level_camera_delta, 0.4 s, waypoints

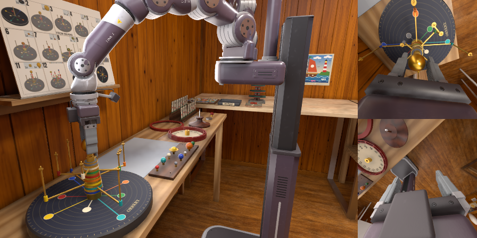R 308 129 1469, 0 100 0, 75 0 67, 94. L -255 231 601, 0 100 -1, 56 0 -83, 50. Base. Camera 426, 0 24 97, 100 0 0

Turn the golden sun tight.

R501500501500500500500 L500501499501401501500 B500500500
